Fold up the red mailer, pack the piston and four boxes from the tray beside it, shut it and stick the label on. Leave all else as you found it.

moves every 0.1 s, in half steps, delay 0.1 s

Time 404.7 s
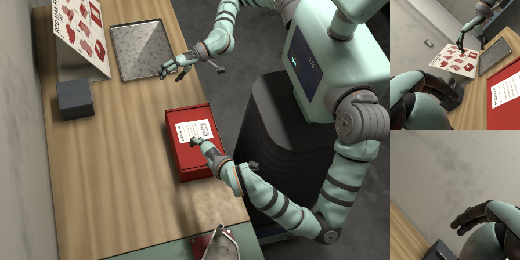C558 R490762462445579473430438465057t513504604i518574606m504574605e548750554 L515761391474591533556542429057t512496605i518426606m503426606e599765340

hold
hold
hold
hold
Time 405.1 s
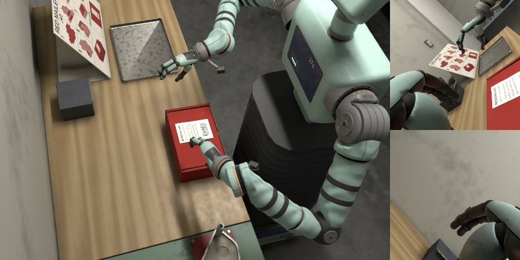C558 R490762462445579473430438465057t513504604i518574606m504574605e548749555 L515761391474591533556542429057t512496605i518426606m503426606e599765340

hold
hold
hold
hold
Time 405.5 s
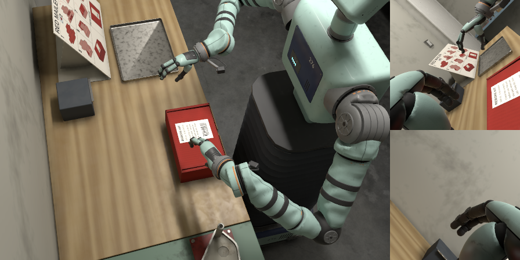C558 R490762462445579473430438465057t513504604i518574606m504574605e548749555 L515761391474591533556542429057t512496605i518426606m503426606e599765340

done
